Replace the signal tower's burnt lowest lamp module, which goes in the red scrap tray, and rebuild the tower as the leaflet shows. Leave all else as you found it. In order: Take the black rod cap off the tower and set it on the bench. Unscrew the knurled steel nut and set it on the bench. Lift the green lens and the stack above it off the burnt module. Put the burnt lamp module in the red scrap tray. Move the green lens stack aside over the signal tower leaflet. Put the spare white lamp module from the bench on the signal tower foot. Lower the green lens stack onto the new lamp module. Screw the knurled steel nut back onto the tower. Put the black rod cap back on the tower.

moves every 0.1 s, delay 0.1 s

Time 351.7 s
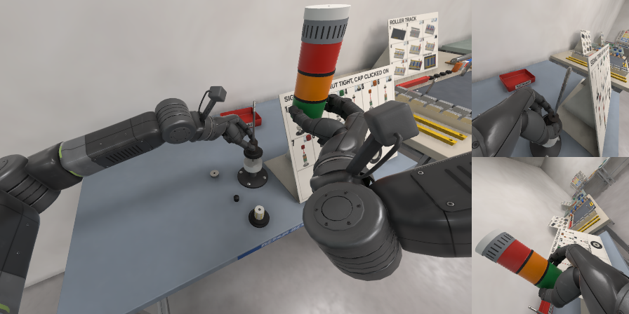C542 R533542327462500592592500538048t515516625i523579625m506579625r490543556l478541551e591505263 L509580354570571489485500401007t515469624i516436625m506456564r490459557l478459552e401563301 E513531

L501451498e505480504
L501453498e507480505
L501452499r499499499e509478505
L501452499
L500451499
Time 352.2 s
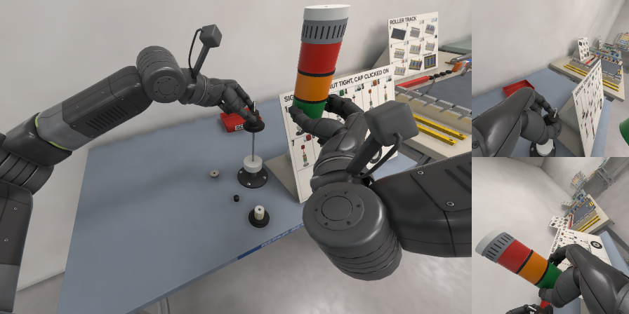C542 R533543328462500592592500538048t515516625i523579625m506579625r490543556l478541551e591505263 L509558354570571489485500401007t515469623i516436625m506455563r490458556l478458551e403552303 E513531

L500452498
L501453501
L501455506500498500500
L501464519500495500500
L500479537500490500500t503485496i501515495r500499500e521484507
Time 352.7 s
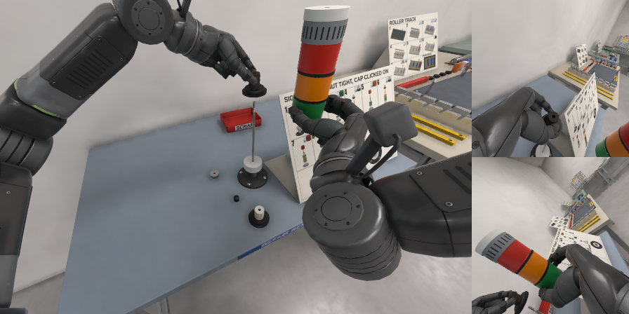C542 R533543328462500592592500538048t515516625i523579625m506579625r490543556l478541551e591505263 L509536356570571490487499401007t515469623i516436625m506455563r490458556l478458551e409542306 E513531

L500493551500486500500e523490508
L500499557501485500500e525492508
L499502556501484500500
L497506556501483500500
L495514553501482500500
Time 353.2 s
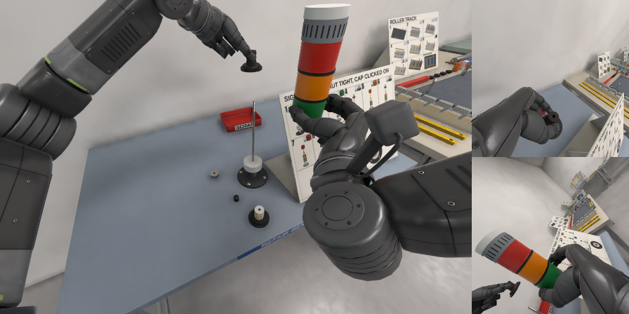C542 R533543327462500592592500538048t515516625i523579625m506579625r490543556l478541551e591505263 L508533381570571506509499400007t516469624i515436625m506455563r490457556l478458551e420536309 E513531

L493523551501482500500
L490532546501481500500
L488538541501481499500
Rt507545483m499477493 L486543536501482500500e513514505
L485546532501483500500e513515505
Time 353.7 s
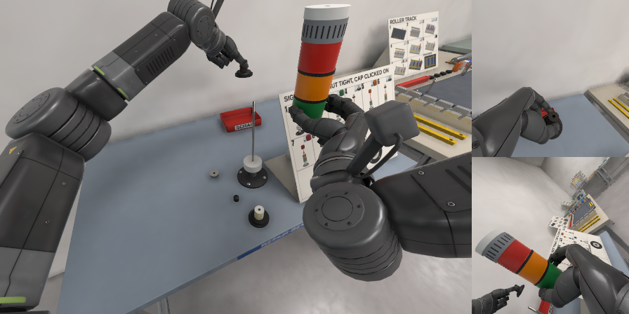C542 R533543327462501592592500538048t515516625i523579625m506579625r490543556l478541551e590505263 L503547405566571526538499408007t516469624i515436625m506455563r490457556l478458551e431540313 E513531

L485547530501483500500
L486547529501483500500
L486549528500483500500
L487550527500484500500
Rt503545483 L489550522500487500500
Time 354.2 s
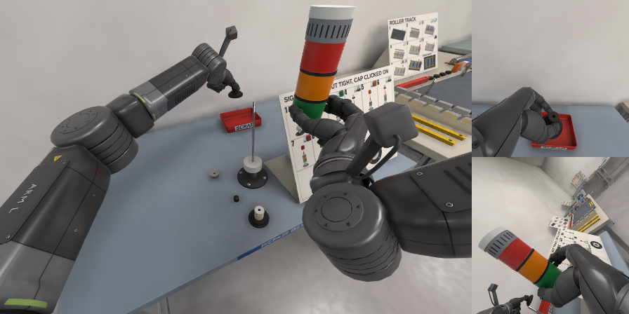C542 R533543328462500592592500538048t517516625i523580625m505579625r490543556l478541551e590505263 L496571421555571544562499422007t516469624i515436625m506455563r490457556l478458551e440548315 E513531

L492552515501491500500
L495546508501494500500
L498535502
L500519499
Rt503545483
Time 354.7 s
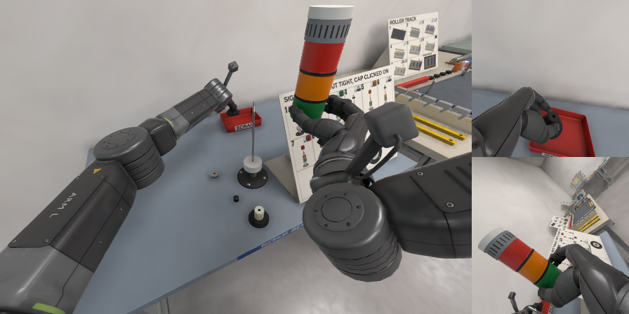C542 R533543327462500592592500538048t517516625i523579625m505579625r490543556l478541551e590505263 L492593428550570550571500430007t516469624i515436625m506455563r490457556l478458551e449559315 E513531

Lt501485495
hold
hold
hold
Rt503545484i499476495
L498498498e500496501
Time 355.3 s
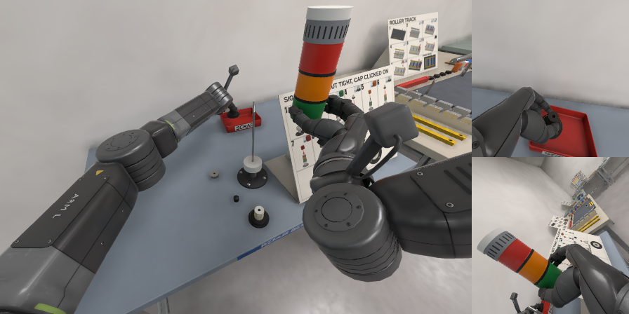C542 R533543327462500592592500538048t515516624i523579625m505579625r490543556l478541551e590505263 L493594428550571550571500430007t516468624i515436625m506455563r490457556l478458551e450561315 E513531

hold
L498498498
hold
hold
L500503499
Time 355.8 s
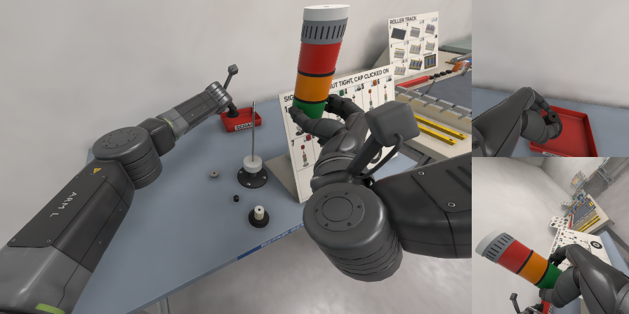C542 R533543327462500592592500538048t514516624i523579625m505579625r490543556l478541551e590505263 L492594428550570550571500430007t516468624i515436625m506455563r490457556l478458551e449559315 E513531

L499509501
L500515501
L500519500
L500520499
L499520498
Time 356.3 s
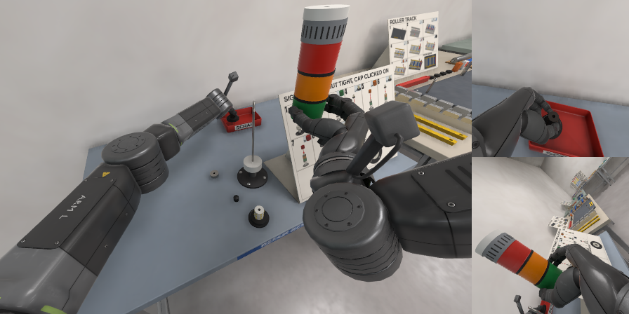C542 R533543327462500592592500538048t514516624i523579625m505579625r490543556l478541551e590505263 L492600429550571550571500430007t516468624i515436625m506455563r490457556l478458551e451562315 E513531

L500517498
L499513498
L500506498
hold
Lt500485495
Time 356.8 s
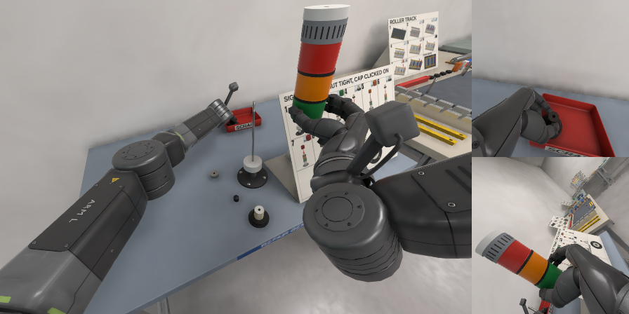C542 R533543327462500592592500538048t514516624i523579625m505579625r490543556l478541551e590505263 L492608429550570550571500430007t516469624i515436625m506455563r490457556l478458551e454566314 E513531

L500499497
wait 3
Lt500492498i501508498
Lt499500500i500501500
Lt500501500i500499500
L500499499499500500500t500502500i500499500
Rt506545483 Lt500502500i500498500
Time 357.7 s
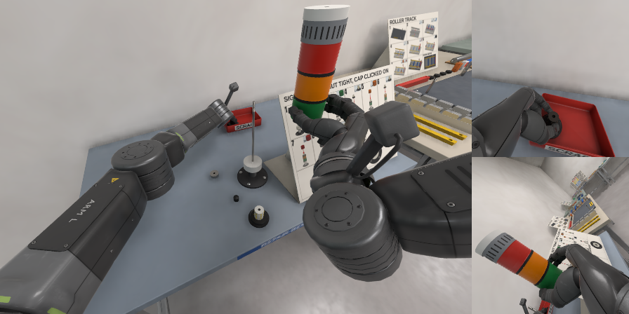C542 R533543327462500592592500538048t514516624i523579625m505579625r490543556l478541551e590505263 L492608429550570550571500430009t515470624i515435625m506455563r490457556l478458551e454566315 E513531

L500497498t500499500i500501500
L497490495t500505500i500495500m500500501r500500501l500500501
L493481491t500510500i500491500m500501505r500502503l501502503
L488468484501502500500m500501504r500503504l500501503
L484461476501504500500m500500506r500501505l501502505e443481499
